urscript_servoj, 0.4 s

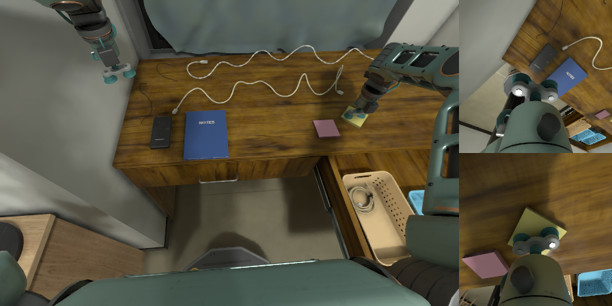R joints 108 33 16 57 37 -44 -53, 620 -515 779, -1 0 -100, 0 -100 0, 0. L joints 144 6 13 87 23 -56 12, 596 244 1017, 0 0 -100, 42 -91 0, 40. Torso joints 586. Camera 118 -5 1373, 53 -4 -85, -8 -100 0
servoj([1.8914, 0.5675, 0.2838, 1.0022, 0.6377, -0.7673, -0.9317]) # right
rq_move(255) # right
servoj([2.5137, 0.1103, 0.2206, 1.5209, 0.4024, -0.9803, 0.2064]) # left
rq_move(0) # left
set_torso([0.586])

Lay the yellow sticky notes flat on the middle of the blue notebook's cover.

servoj([2.0316, 0.5551, 0.2891, 1.1130, 0.7281, -0.7670, -0.9818]) # right
servoj([2.5142, 0.1104, 0.2199, 1.5196, 0.4023, -0.9821, 0.2056]) # left
set_torso([0.585])
